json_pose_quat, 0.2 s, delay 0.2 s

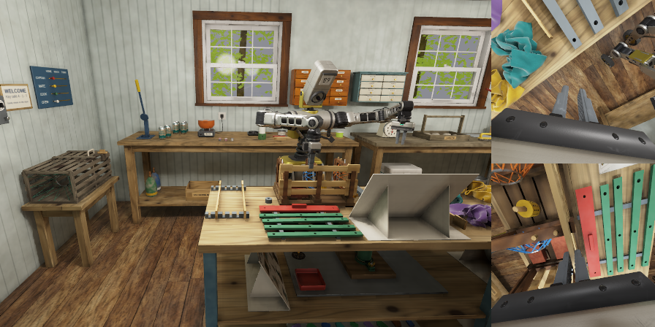R 524 -225 1035, 0 -1 -100, 98 -20 0, 8. L 360 431 1092, 0 0 -100, -87 -50 0, 19. Base. Camera 1643 -830 1403, -93 23 -28, 24 97 1
{"right": {"position": [0.524, -0.225, 1.035], "rotation": [0.003, 0.774, 0.633, -0.004], "gripper": 0.008}, "left": {"position": [0.360, 0.431, 1.092], "rotation": [0.001, -0.865, 0.502, 0.001], "gripper": 0.019}, "base": [0.000, 0.000, 0.000]}

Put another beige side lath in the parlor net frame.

{"right": {"position": [0.524, -0.225, 1.030], "gripper": 0.000}, "left": {"position": [0.359, 0.431, 1.092]}}
